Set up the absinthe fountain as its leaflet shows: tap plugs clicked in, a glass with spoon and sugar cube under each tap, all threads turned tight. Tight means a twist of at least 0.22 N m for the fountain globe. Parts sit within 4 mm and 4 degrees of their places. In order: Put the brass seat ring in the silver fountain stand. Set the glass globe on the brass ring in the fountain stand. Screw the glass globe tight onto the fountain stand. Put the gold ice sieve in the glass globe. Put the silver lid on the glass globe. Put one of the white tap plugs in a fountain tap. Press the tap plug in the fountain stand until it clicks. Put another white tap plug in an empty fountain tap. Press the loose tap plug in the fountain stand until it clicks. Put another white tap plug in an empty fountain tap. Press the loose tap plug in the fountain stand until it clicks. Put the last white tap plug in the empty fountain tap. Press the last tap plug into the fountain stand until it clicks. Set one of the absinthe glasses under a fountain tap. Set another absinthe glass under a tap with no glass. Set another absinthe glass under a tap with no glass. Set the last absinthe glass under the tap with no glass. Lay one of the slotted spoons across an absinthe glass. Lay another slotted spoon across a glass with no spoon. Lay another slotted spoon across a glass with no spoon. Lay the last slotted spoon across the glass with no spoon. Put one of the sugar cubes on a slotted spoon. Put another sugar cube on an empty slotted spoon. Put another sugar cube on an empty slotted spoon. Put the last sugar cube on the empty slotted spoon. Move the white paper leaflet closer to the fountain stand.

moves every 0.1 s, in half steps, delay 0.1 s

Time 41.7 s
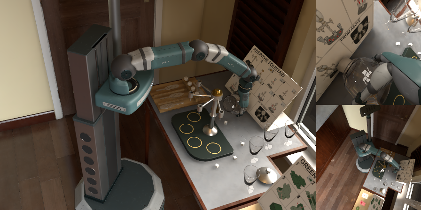C542 R620833629477580556516560422096t515482621i521613620m504609624e551728600

Rt500525504i500485504m500488502
Rt501526504i500486504m500487502
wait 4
R500500500
R500498500
R498492500
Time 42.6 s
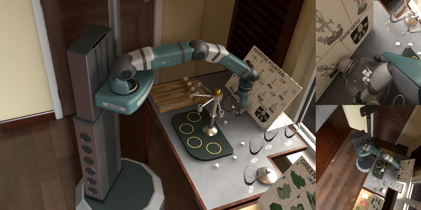C542 R620833628476580556516560422096t515486621i521608621m504608625e551728600

R498486498
R498478498t498523503m501486501
R498470498
R500460498
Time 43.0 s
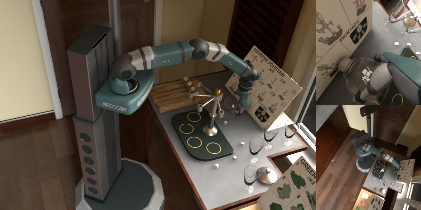C542 R619831628476580556516560422096t516488622i521610621m504609625e550725600

R500456498
R498456498
R498458498
R498464498t497521502i498485504m501484502
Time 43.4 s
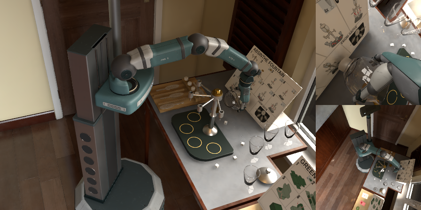C542 R619822628477580556516560422096t516489623i522610621m504610624e549718600

R500472498
R500484498
hold
R500498500t496519502i499483505m502482502
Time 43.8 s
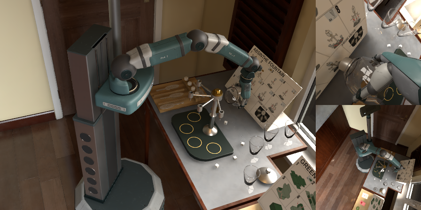C542 R619817628476580556516560422096t516489623i521611620m504611624e548714599

hold
hold
R499492496502496498500
R497486492503490495500
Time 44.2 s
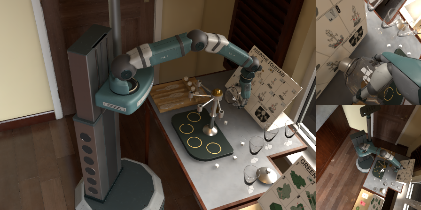C542 R619817628476580556516560422096t515489623i522611621m504611624e548714599

R496482488503484491500
R496478486504480489500
R493472483504476489500
R493468481504474487500
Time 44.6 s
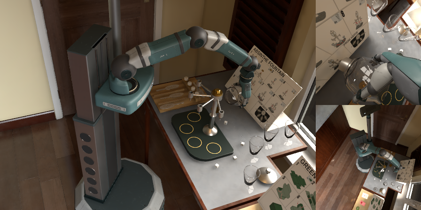C542 R618814626474580555528561425096t515489623i522611621m504611624e547708598

R493464479504470485500
R492460477502464484500
R492458475501460482500
R490456475499460480500
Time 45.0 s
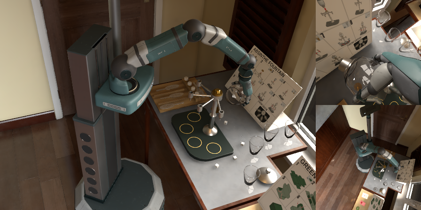C542 R617807621471581550551558436096t515489623i522611621m504611624e543698595

R488454475497460478500t499519502
R488454475495460479500
R490454475493460479500
R490456477491460479500
